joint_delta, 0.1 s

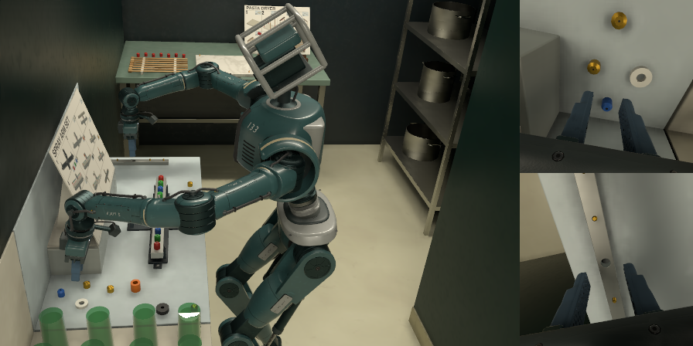R joints 90 59 -101 82 92 -80 21, 503 -394 59, -1 0 -100, -1 100 0, 40. L joints 94 43 -105 72 93 -71 27, 590 304 74, 15 -1 -99, 3 100 -1, 31. Torso joints 369. Base. Camera 311 1460 1043, -13 -86 -50, -99 12 6

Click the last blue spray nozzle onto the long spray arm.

L466438515373509512458500 B500500500
